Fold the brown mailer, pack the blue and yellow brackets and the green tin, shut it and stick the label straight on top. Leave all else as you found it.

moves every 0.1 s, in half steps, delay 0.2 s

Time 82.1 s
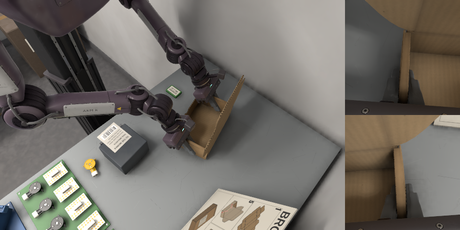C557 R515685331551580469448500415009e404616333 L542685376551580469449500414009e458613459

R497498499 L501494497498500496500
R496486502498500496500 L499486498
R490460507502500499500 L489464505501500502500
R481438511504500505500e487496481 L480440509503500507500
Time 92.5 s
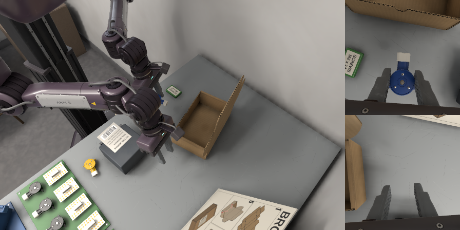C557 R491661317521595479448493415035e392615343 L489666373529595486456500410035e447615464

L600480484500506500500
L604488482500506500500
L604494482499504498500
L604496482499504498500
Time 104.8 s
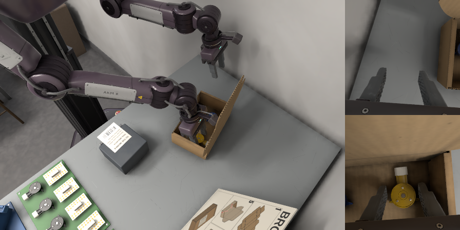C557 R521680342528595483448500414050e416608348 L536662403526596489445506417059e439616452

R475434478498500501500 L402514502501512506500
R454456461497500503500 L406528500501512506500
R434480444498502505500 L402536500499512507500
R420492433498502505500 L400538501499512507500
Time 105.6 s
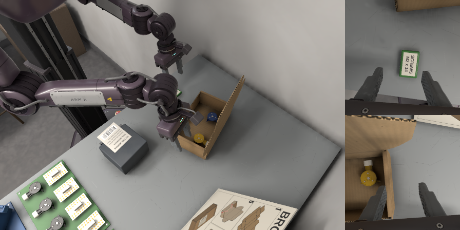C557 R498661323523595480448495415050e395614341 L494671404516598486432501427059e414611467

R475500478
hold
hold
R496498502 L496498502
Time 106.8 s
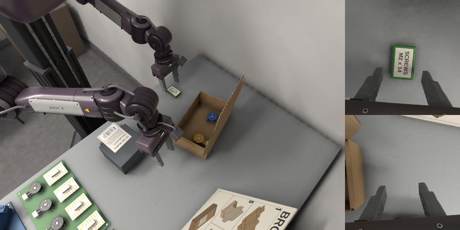C557 R491662317522595479448493415050e389615340 L494684402515598486432500427059e415612463

Le495502489
L498498501
hold
L500498500500500500460
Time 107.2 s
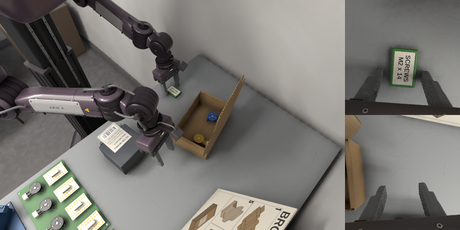C557 R491662317522595479448493415050e389615340 L495687402515598486432500427059e415612461

L498500501500500500460
L498500501500500500460
hold
hold
L498498501499500498460
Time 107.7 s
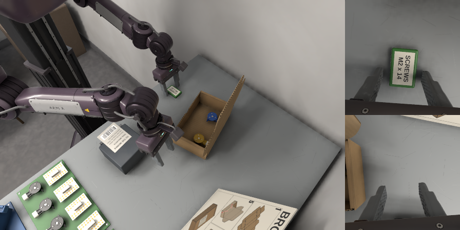C557 R491661317522595479448493415050e389615340 L495687402515598486432500427051e415612461

L498498501499500498490
L498498501500500500490
L498498501500500500490
hold
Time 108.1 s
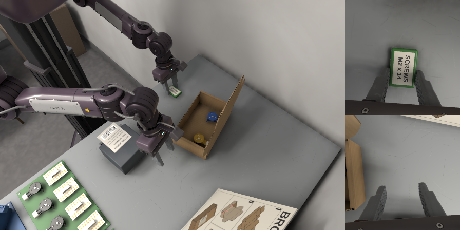C557 R491661317522595479448493415050e389615340 L495687402516598486432500427039e415612461

hold
L498492501
L499482503
L499466503
L498452501
L498448501
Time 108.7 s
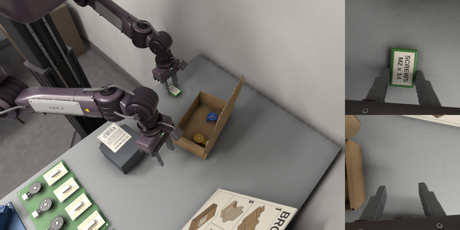C557 R491661317522595479448493415050e389615340 L495684402516598486432500427039e415612463

L500454500
L500474500
L498492501
L498498501
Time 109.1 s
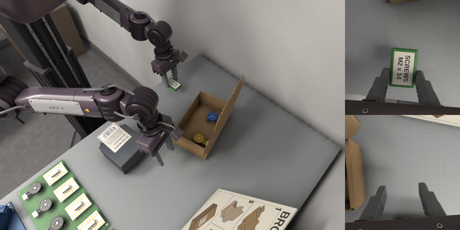C557 R491661317522595479448493415050e389615340 L495674402516598486432500427039e416612465

hold
L502494495
L520478465500496500500
L538460433500490500500
L548452415500488500500
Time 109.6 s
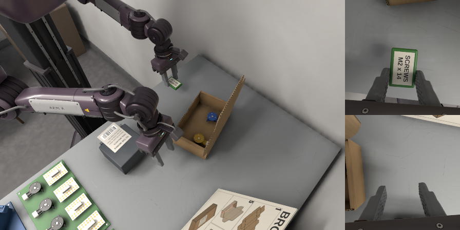C557 R491661317522595479448493415050e389615340 L495673401516598486432500427039e419613465

L549456413498488501500
L547466414498488501500
L546474412500488500500
L547484409500488500500
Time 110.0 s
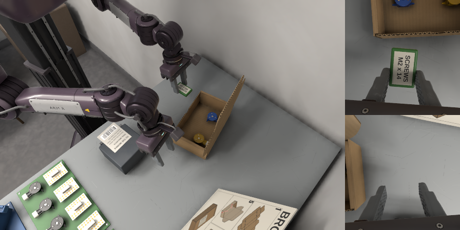C557 R491662317522595479448493415050e389615340 L506664382516598487439500421039e439617454

L549496413499488498500
L537508431497490499500
L523522457
L507548482498498501500
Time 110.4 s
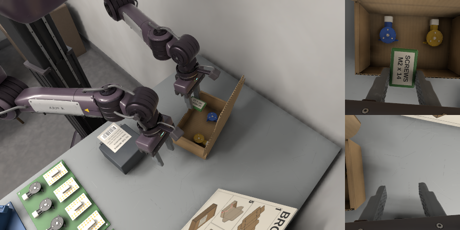C557 R491662317522595479448493415050e389615340 L518662362518598489447500415039e452614438

L501570497
R499498503 L497578503
L497572503499500498500
L497552503
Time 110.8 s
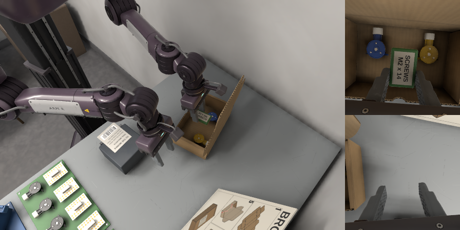C557 R491661317522595479448493415050e389615340 L519674359517598489448500414039e451613432

L498530501
L498518501
L499512503
L499506503
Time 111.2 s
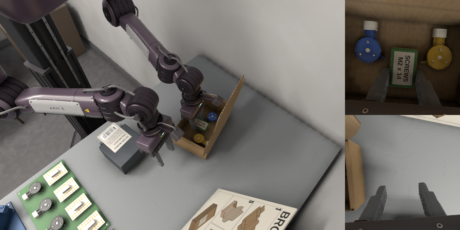C557 R491662317522595479448493415050e389615340 L519684359518598489448500414039e451612431

hold
L499498503
hold
hold
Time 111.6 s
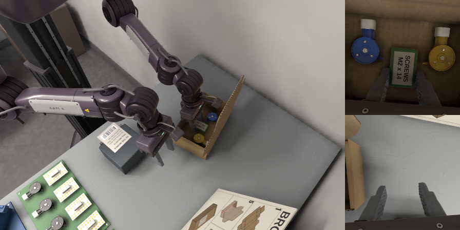C557 R491662317522595479448493415050e389615340 L519686359518598489448500414039e451612431

hold
R501498502501496502486 L499498503500500500515
R504496500499490503500 L499492503
R514490498498470505500 L499460503
R524484496499450512500 L498426501
R529480496499440513500 L498410501
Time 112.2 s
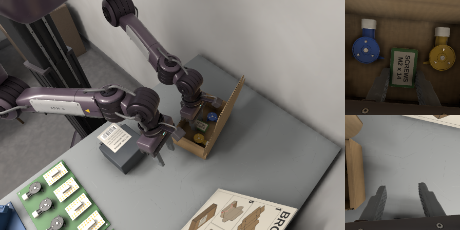C557 R492661317522596480454492412036e391615341 L519684359518598489448500414045e451613432

R532480494498436514500 L502412505500504500500
R532480493498434514500 L517428523501518502500
R532480493498434514500 L533446545500532504500
R530480493498434514500 L547464567498546505500
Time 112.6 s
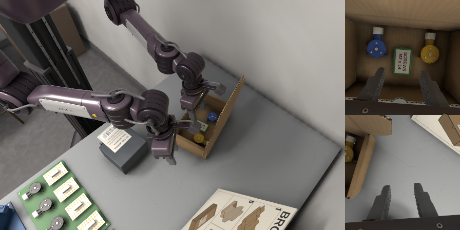C557 R500657315518598490506488401036e403613343 L521664361517598488443500418054e452613436

R530478493498434514500 L556476582497558503500
R529478491498434516500 L561482589500564500500
R529480491498436514500 L561482584502564499500
R523484492499448512500 L560482572505562498500
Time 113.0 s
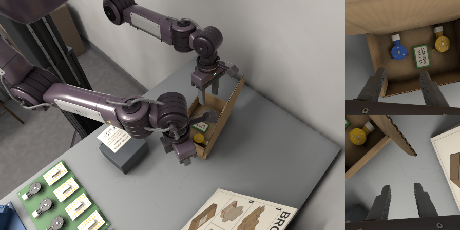C557 R506653313512599495550490414036e416607341 L531659375509598482418497442054e451613434

R515488494499464507500 L558480557508564494500
R505492498499482503500 L557478536514566492500
L554478513516566491500
R496498502500500500500 L553478496517566490500
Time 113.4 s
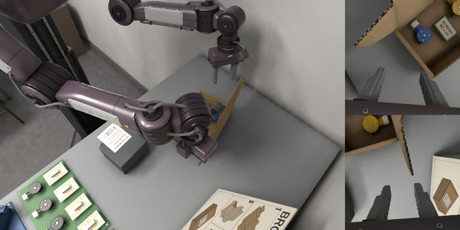C557 R511651312505600497577494436036e424602339 L545655389503599484401501488054e461610432

L550478489520562491500
L534484492515540494500
R497498499 L514492496505518498500
hold
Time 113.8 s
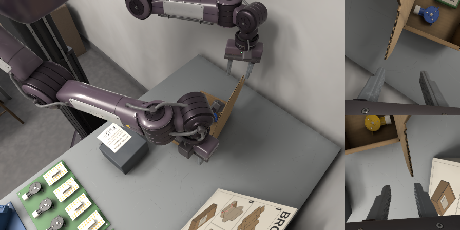C557 R511650312505600497577494437036e424602339 L557651388504600496407505535054e475603432

L496496500499500498500
hold
hold
hold
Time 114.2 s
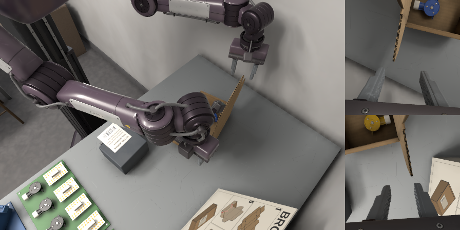C557 R511650312505600497577494437036e424602339 L557650388505600497408506540054e476603432

hold
hold
hold
L496498500
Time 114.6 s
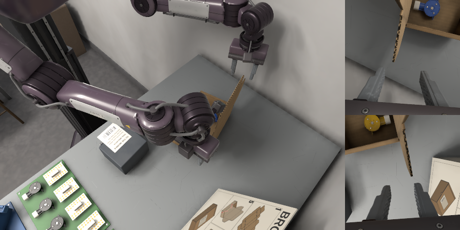C557 R511650312505600497577494437036e424602339 L557650388505600497408506539054e476603432

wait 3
R511502506502492504500 L499500487502508504482
R525504511503484507500 L501504473505516507500
R529506516503484507500 L500506465504516505500
R526506519503486503500e535462485 L494506468503514503500
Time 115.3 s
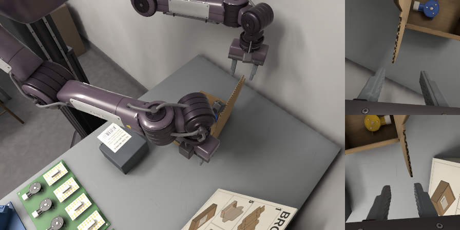C557 R513651313503600498580496440036e428598337 L557651386503600497410504543054e479601430

R515502520 L489502474
R505496515500498500500 L487498486
R500496509 L489496494
hold
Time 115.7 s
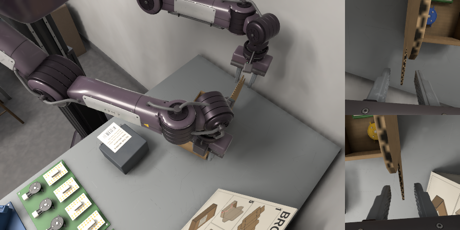C557 R518652316501600500585499447036e432594336 L557652380501600500414501550036e480598428

hold
hold
R496498500500500500464 L497498499500500500464
hold
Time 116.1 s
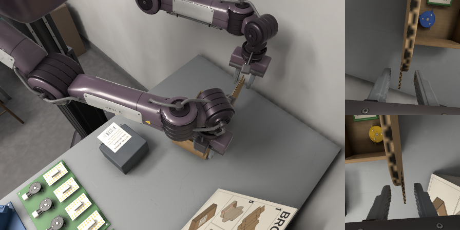C557 R519652317500600500585499447036e432594336 L556652379501600500414501550036e480598428

L496498502
L496498502
hold
hold
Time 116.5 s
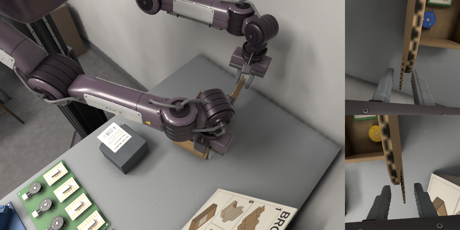C557 R518652317500600500585499447033e432594336 L556652379501600500414501550013e480598428

hold
hold
R495498502499502498500 L496498502500498500500
R493498503499508498500 L493498503497492499500
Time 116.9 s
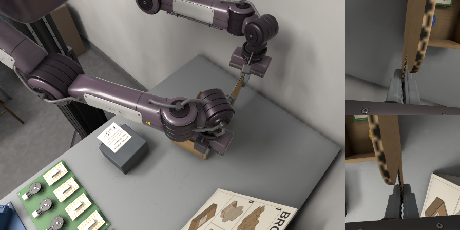C557 R518652317500600500585500447002e432594336 L556652379501600500414501550002e480598428

R490498507499516498500 L489498505497484499500
R488498508501522497500 L487498506497478499500
R486500508501528497500 L485498506497472499500
R485500511501534497500 L482500508497466499500
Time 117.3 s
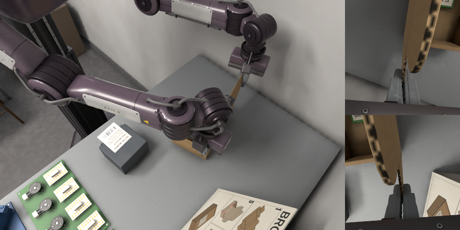C557 R517652318501600499580498440002e430596338 L555652380502600499410502543002e478600429

R484500514501538497500 L481500506497464499500
R484500514500538496500 L481500506497462499500
R486500513500536496500 L480500504497462499500
R487500515500536496500 L480500504497464499500
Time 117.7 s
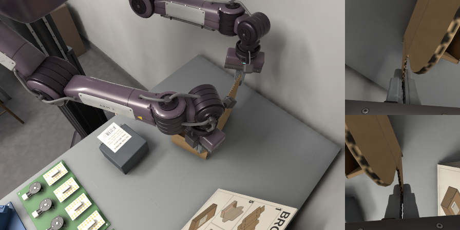C557 R514652320504600498559496419002e425601341 L551652381504600498401504515002e473604430

R489500514500536496500 L481500502496464500500
R489500514501536497500 L481500502496462500500
R489500516501538497500 L480500500496464500500
R489502516500538496500 L480502500495464498500
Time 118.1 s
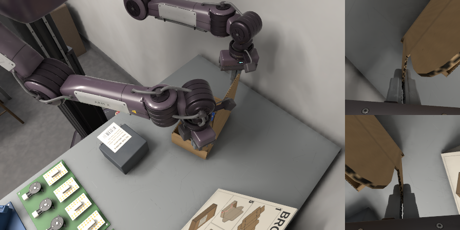C557 R513653323505600497538495408002e421604343 L548653381505600497401505491002e468607432

R491502515502536495500 L481500497495464498500
R492500517503536497500 L481500497496464500500
R494500516503538497500 L482500495496462500500
R497502517502538495500 L482502495496462500500
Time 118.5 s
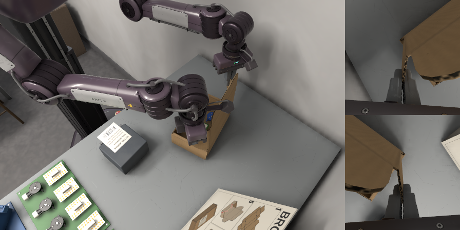C557 R511653327508600496511495401002e418606345 L544653381508600496407505464002e465609434

R497500517502536495500 L482502495495464498500
R497500517502536495500 L482500495496464500500
R498502516502536495500 L483500492494464501500
R501502517502536495500 L485502491494464501500
